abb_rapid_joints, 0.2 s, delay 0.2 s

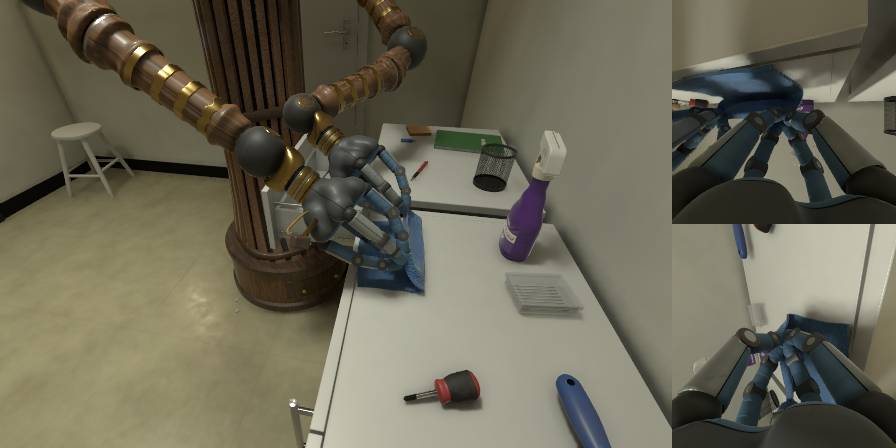R joints 44 82 -124 82 -24 -6 -22, 900 -193 856, 69 49 -53, -71 36 -60, 0, tips 0 -11 178, 10 -2 181, 0 6 181, -12 3 177. L joints 2 57 -92 79 2 -96 59, 792 -86 857, 78 33 -53, -62 50 -60, 0, tips 0 8 180, 9 -1 182, -1 -12 180, -12 -5 178. Torso joints 352. Camera 1188 -503 1223, -67 45 -59, 56 83 -1
T_ROB_R: MoveAbsJ [44.4,82.0,-123.6,82.3,-24.2,-6.1,-22.2], vmax, fine, tool0;
T_ROB_R: g_MoveTo 0.0;
T_ROB_R: Set_thumb [0.0,-10.6,177.7];
T_ROB_R: Set_index [9.6,-2.1,180.7];
T_ROB_R: Set_middle [-0.2,6.2,181.0];
T_ROB_R: Set_ring [-12.5,2.6,177.4];
T_ROB_L: MoveAbsJ [2.4,57.5,-92.3,79.0,1.7,-96.2,58.8], vmax, fine, tool0;
T_ROB_L: g_MoveTo 0.4;
T_ROB_L: Set_thumb [0.0,8.1,180.3];
T_ROB_L: Set_index [9.2,-1.4,181.9];
T_ROB_L: Set_middle [-1.3,-11.9,179.9];
T_ROB_L: Set_ring [-12.1,-5.1,178.0];
Set_torso [352.2];

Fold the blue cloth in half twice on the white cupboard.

T_ROB_R: MoveAbsJ [47.2,84.7,-126.9,85.6,-23.5,-5.3,-21.9], vmax, fine, tool0;
T_ROB_R: Set_thumb [0.0,18.0,156.0];
T_ROB_R: Set_index [-37.1,-0.2,139.0];
T_ROB_R: Set_middle [-0.3,-40.7,140.1];
T_ROB_R: Set_ring [27.1,-0.5,144.6];
T_ROB_L: MoveAbsJ [-1.8,56.7,-89.9,77.8,4.9,-98.2,60.1], vmax, fine, tool0;
T_ROB_L: g_MoveTo 0.0;
T_ROB_L: Set_thumb [0.0,-26.7,153.9];
T_ROB_L: Set_index [-39.8,-0.2,138.9];
T_ROB_L: Set_middle [0.0,34.5,140.2];
T_ROB_L: Set_ring [29.4,-0.2,143.7];
